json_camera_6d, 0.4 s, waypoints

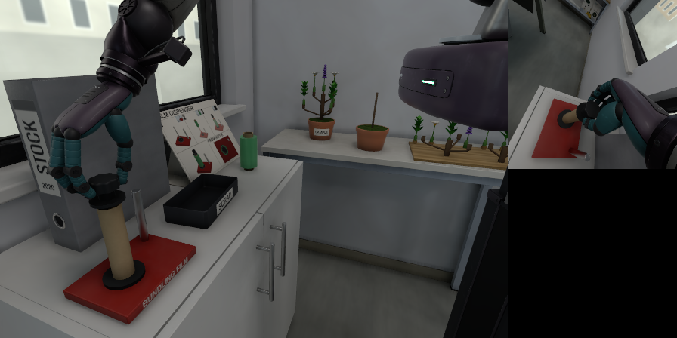R -211 19 398, 2 93 37, -60 30 -74, 34, tips 14 22 124, 21 71 126, 3 71 125, -13 66 122, -28 68 109. Base. Camera 344, -1 -93 -36
{"arm": {"position": [-0.211, 0.019, 0.398], "rotation": [0.802, 0.205, -0.560, -0.597, 0.302, -0.743], "gripper": 0.034, "thumb": [0.014, 0.022, 0.124], "index": [0.021, 0.071, 0.126], "middle": [0.003, 0.071, 0.125], "ring": [-0.013, 0.066, 0.122], "little": [-0.028, 0.068, 0.109]}, "base": [0.000, 0.000, 0.000]}

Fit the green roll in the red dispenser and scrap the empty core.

{"arm": {"position": [-0.211, 0.014, 0.400], "rotation": [0.997, 0.015, -0.074, -0.075, 0.357, -0.931], "gripper": 0.019, "thumb": [0.017, 0.055, 0.113], "index": [0.020, 0.051, 0.120], "middle": [0.004, 0.062, 0.122], "ring": [-0.013, 0.066, 0.122], "little": [-0.028, 0.068, 0.109]}, "base": [0.000, 0.000, 0.000]}
